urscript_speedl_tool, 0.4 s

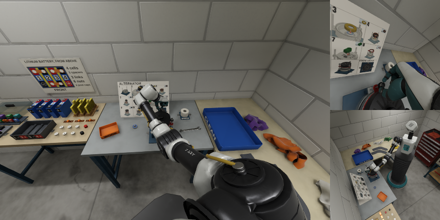R -32 551 642, 0 100 0, 65 0 76, 7, tips 15 31 124, 16 63 126, 6 44 69, -10 39 62, -22 39 56. Base. Head -37 41. Camera 733, 0 66 75, 100 0 0

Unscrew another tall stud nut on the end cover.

speedl(in_tool([-0.002, 0.002, -0.003, -0.01, 0.00, 0.24]), a=5)
rq_move(235)
set_thumb([0.000, 0.000, 0.000])
set_index([0.000, 0.000, 0.000])
set_middle([0.000, 0.000, 0.006])
set_ring([0.000, -0.001, 0.005])
set_little([-0.002, 0.000, 0.006])
set_base([0.000, 0.000, 0.000])
set_head([0.00, 0.00])
